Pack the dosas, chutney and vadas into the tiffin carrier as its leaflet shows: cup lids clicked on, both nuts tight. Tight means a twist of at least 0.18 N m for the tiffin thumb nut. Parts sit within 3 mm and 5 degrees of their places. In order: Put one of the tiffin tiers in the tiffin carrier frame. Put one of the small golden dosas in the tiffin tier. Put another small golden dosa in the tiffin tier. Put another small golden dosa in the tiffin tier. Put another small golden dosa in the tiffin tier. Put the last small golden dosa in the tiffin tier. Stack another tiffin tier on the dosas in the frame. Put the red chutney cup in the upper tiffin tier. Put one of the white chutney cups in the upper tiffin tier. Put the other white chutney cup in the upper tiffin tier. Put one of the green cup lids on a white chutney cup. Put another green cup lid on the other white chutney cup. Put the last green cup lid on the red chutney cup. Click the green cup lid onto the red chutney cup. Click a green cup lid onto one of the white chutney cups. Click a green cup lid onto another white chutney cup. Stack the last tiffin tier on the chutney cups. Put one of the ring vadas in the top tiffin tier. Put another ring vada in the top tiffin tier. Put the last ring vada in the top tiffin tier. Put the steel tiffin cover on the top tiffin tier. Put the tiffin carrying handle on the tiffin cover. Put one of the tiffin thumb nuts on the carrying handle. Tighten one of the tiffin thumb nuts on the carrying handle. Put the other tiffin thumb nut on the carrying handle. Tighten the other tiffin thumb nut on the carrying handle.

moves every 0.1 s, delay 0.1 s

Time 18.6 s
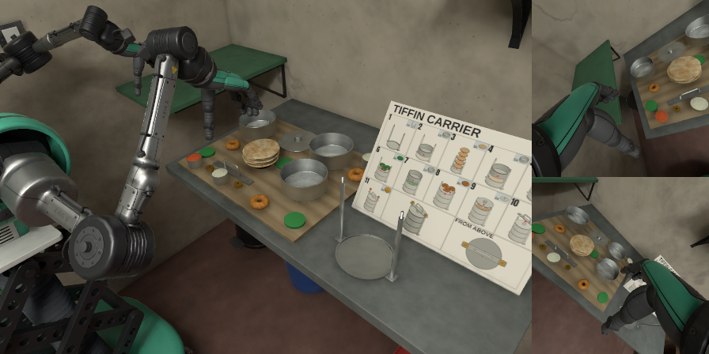C537 R471589422500600501559499581096t515488623i521606624m504606625r487607622l472604602e432599346 L408596503500600500441500419096t515512623i521394624m504394625r487393622l472396602e318570518

hold
B501499498
B502495491
B505489482
R502501499 L502500499 B507483472
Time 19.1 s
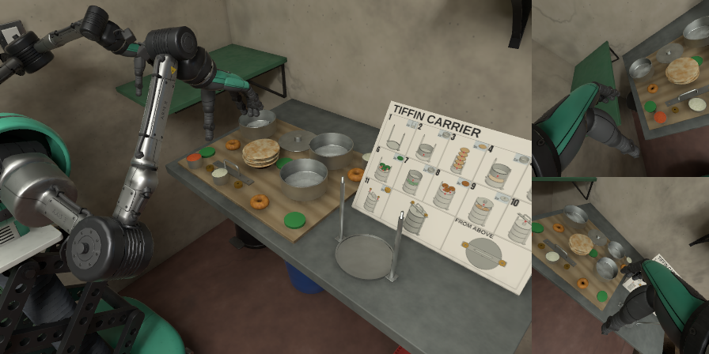C537 R472589420501600500560499580096t515488623i521606624m504606625r487607622l472604602e432599345 L410596502501600500440500420096t515512623i521394624m504394625r487393622l472396602e319570518

B510477463
B511472454
B513467446
B515463438
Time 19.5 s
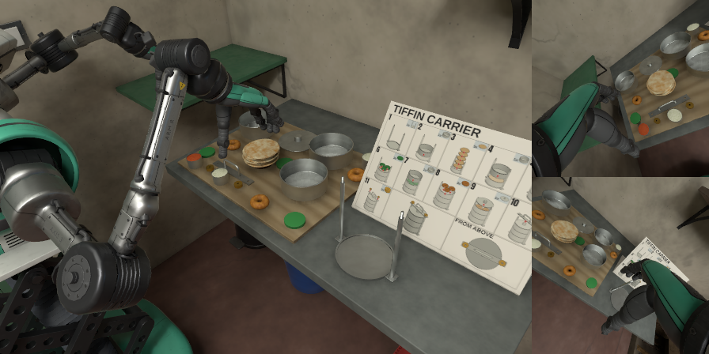C537 R482589400500600500569499573096t515488623i521606624m504606625r487607622l472604602e434599332 L430596488500600500431500427096t515512623i521394624m504394625r487393622l472396602e339570515

B516459432
B517456426
B518452422
B519450418
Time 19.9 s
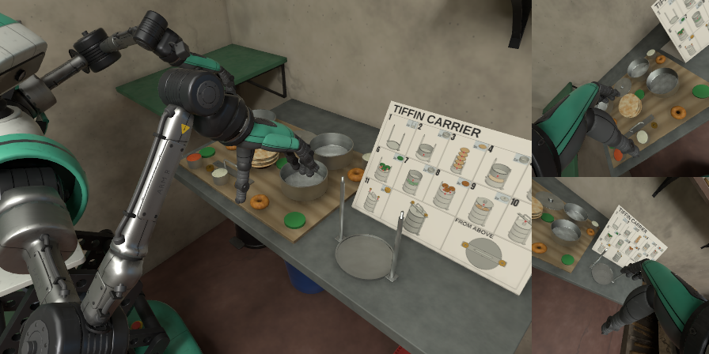C537 R494589363500600500582499558096t515488623i521606624m504606625r487607622l472604602e433599308 L460596460500600500418500442096t515512623i521394624m504394625r487393622l472396602e375570505

B519448415
B520447413
B520447413
B519447414
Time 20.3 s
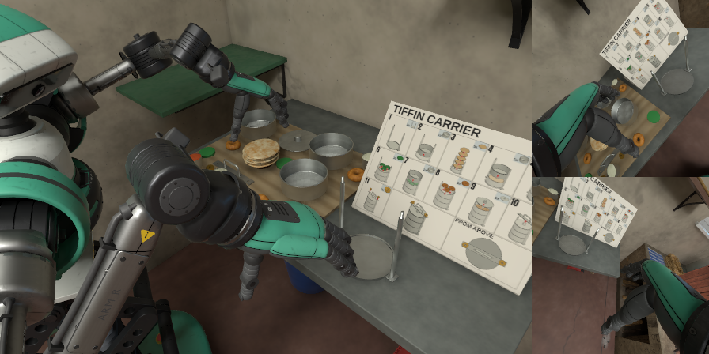C537 R499589316500600500593499536096t515488623i521606624m504606625r487607622l472604602e426599277 L490596418500600500407500463096t515512623i521394624m504394625r487393622l472396602e417570483

B519448415
B519450418
B518453422
B517456428
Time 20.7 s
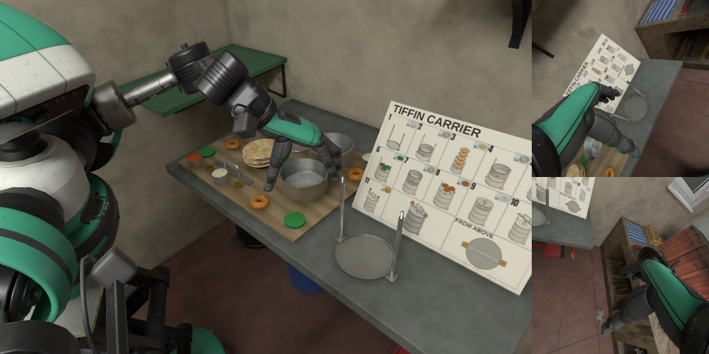C537 R492589270501600501599499513096t515488623i521606624m504606625r487607622l472604602e412599249 L507596371500600500401500487096t515512623i521394624m504394625r487393622l472396602e452570451

B516460433
B514464440
B513468447
B511473456
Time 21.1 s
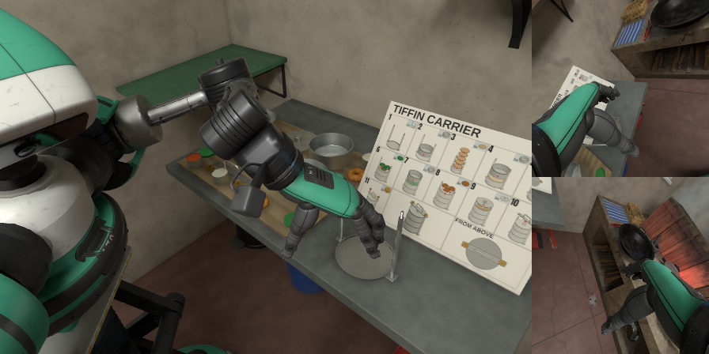C537 R480589236501600500600499495096t515488623i521606624m504606625r487607622l472604602e396599230 L513596333500600500400500505096t515512623i521394624m504394625r487393622l472396602e475570420

B509479464
B507484474
B505490483
hold
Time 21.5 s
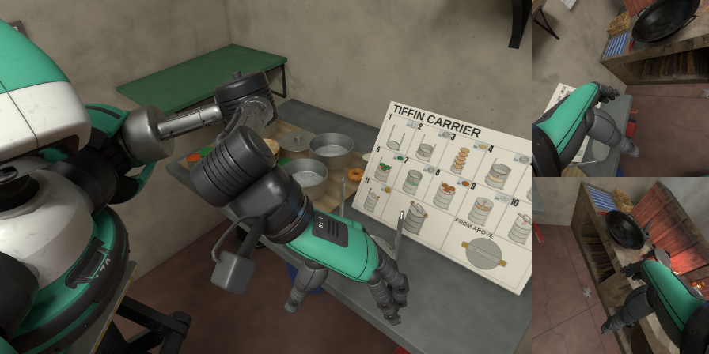C537 R471589219501600500599499485096t515488623i521606624m504606625r487607622l472604602e386599220 L513596313500600500401500514096t515512623i521394624m504394625r487393622l472396602e484570401

hold
hold
hold
hold
